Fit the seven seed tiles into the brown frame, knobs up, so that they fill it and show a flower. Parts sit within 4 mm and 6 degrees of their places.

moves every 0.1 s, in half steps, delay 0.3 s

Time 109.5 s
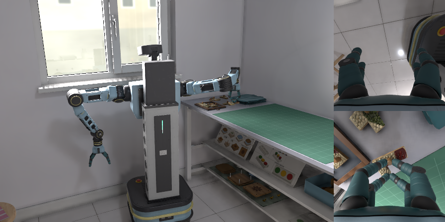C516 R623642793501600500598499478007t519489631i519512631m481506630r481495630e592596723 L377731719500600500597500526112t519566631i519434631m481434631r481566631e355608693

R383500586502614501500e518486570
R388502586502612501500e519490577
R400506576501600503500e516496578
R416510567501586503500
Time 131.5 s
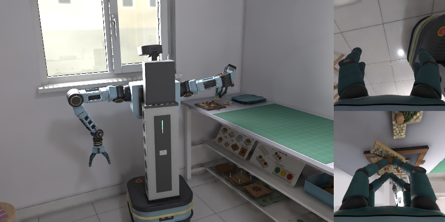C516 R600637817458589482541501409007t519490631i519513630m481504631r481493631e598595755 L377731719500600500597500526112t519566631i519434631m481434631r481566631e355608692

R490516459497450501500e477450488
R494518477e486470497
R497520487
R498518495
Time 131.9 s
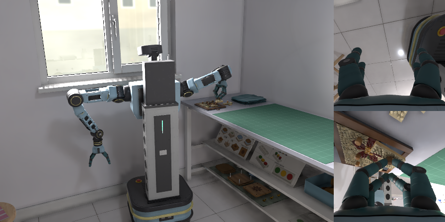C516 R597638804474589462582500443007t519490631i519513630m481504631r481493631e594583750 L377731719500600500597500526112t519566631i519434631m481434631r481566631e355608692

R499516497500498500500
hold
R500508500
hold
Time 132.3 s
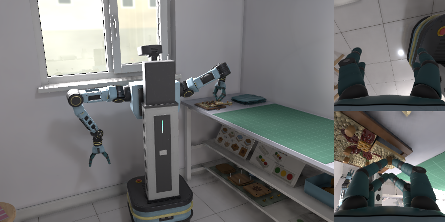C516 R596641801479589459589500454007t519490631i519513630m481504631r481493631e593579750 L377731719500600500597500526112t519566631i519434631m481434631r481566631e355608692

hold
hold
hold
hold
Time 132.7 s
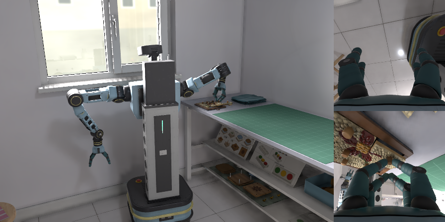C516 R596643801479588458589500454007t519490631i519513630m481504631r481493631e593580750 L377731719500600500597500526112t519566631i519434631m481434631r481566631e355608692

R498500499
R498504499500498500500
R499508497500496500500
R499510497
R498512499
R498512499
R500512500
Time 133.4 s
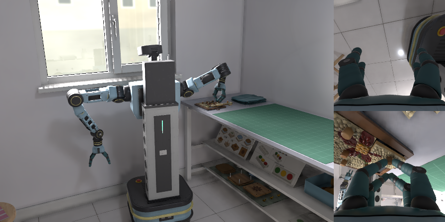C516 R596644800479588458589500455007t519490631i519513630m481504631r481493631e593580750 L377731719500600500597500526112t519566631i519434631m481434631r481566631e355608692

R503510499
R503510499
R500508500
R500506500
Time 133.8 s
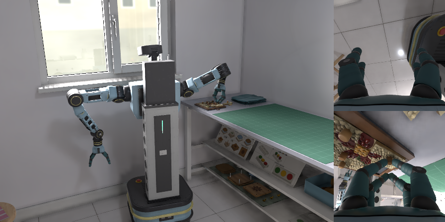C516 R596646800480588458590500456007t519490631i519513630m481504631r481493631e593580750 L377731719500600500597500526112t519566631i519434631m481434631r481566631e355608692

hold
hold
hold
hold
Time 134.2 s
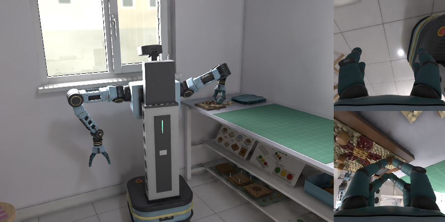C516 R596647800480588458590500456007t519490631i519513630m481504631r481493631e593581751 L377731719500600500597500526112t519566631i519434631m481434631r481566631e355608692

hold
hold
R500500500
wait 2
R500498500t500503499i500494498m500494497r500506498
R500496500t500499500i500499500m500501500r500501500
R500488500t500498500i500502500m500502500r500498500
R500480500t500496500i500504500m500504500r500496500
R498468499t500490500i500511500m500515500r500488500
R500462500t500489500i500512500m500517500r500486500e490480497
R505462503503502499500i500506500e487474500
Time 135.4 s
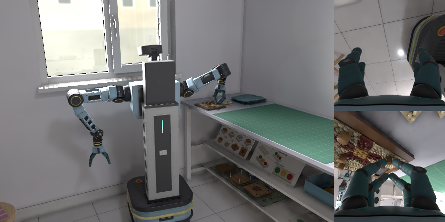C516 R596646801480588458590500456010t519487631i519514631m481506632r481491631e593581751 L377731719500600500597500526112t519566631i519434631m481434631r481566631e355608692

R512468508506504497500t500497500e487474500
R521480515513506493500e490482497
R528490524518506491500
R537498528524508488500
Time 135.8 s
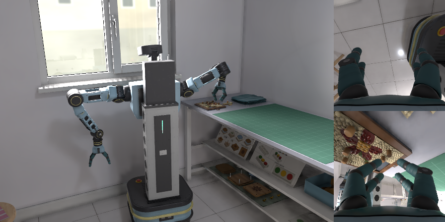C516 R597641801480589459590500456031t519477631i519524631m481522632r481478631e592578750 L377731719500600500597500526112t519566631i519434631m481434631r481566631e355608692

R543502534528510485500
R546502537532512483500
R548504538532512481500e505510482
R550504539531510480500e506514483
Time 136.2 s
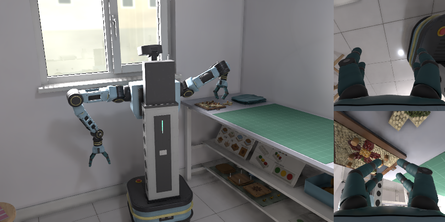C516 R601639805483593469588500452031t519476631i519524631m481523631r481477631e591576750 L377731719500600500597500526112t519566631i519434631m481434631r481566631e355608692

R548506538531510480500e506512485
R544512536527510482500
R536518530523508485500
R527522523518506487500
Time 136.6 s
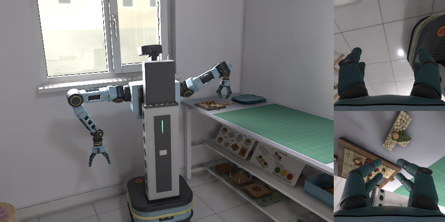C516 R609640811491599485585500447031t519476631i519524631m481523631r481477631e592577747 L377731719500600500597500526112t519566631i519434631m481434631r481566631e355608692

R519524516512504490500
R511522510
R504518505504502497500
R502512501
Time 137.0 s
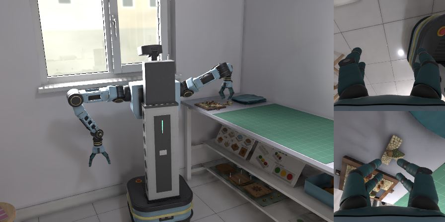C516 R615643817498600498582500443031t519476631i519524631m481523631r481477631e592579746 L377731719500600500597500526112t519566631i519434631m481434631r481566631e355608692

R500508500
hold
hold
hold
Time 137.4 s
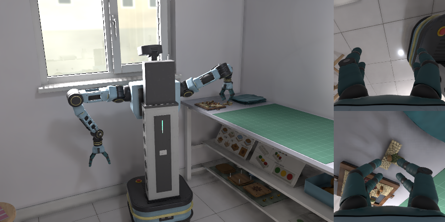C516 R616646818500600500582500442031t519476631i519524631m481523631r481477631e593579746 L377731719500600500597500526112t519566631i519434631m481434631r481566631e355608692

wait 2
R499508497t500505500i500495500m500494500r500506500
R499518497
R498522499t500505500m500494500r500506500
R500522500t500505500i500495500m500494500r500506500
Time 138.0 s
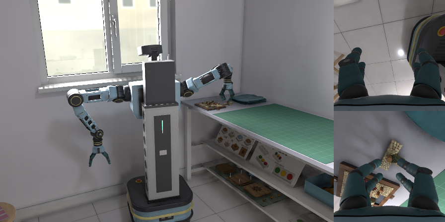C516 R616646818500600500582500442031t519477631i519523631m481523631r481477631e593579746 L377731719500600500597500526112t519566631i519434631m481434631r481566631e355608692

R500516500t500505500m500494500r500506500
Rt500505500i500496500m500494500r500506500
Rt500505500i500496500m500494500r500506500
Rt500505500i500496500m500494500r500506500
